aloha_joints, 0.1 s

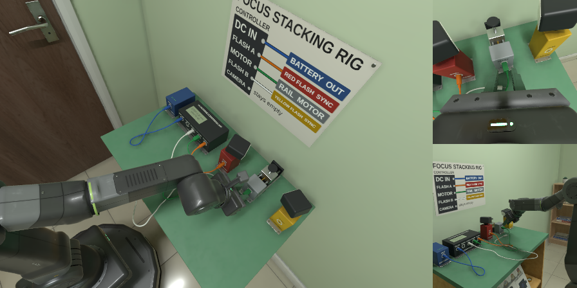R joints 20 16 84 4 36 -6, 576 -249 87, 67 -20 -71, -28 -96 0, 28. Torso joints 135. Base. Camera 303 -316 701, 46 33 -82, 70 -71 10
[0.351, 0.275, 1.468, 0.070, 0.626, -0.104, 0.25, 0.135, 0.000, 0.000, 0.000]

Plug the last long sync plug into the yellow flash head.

[0.278, 0.262, 1.531, -0.226, 0.595, 0.313, 0.25, 0.135, 0.000, 0.000, 0.000]
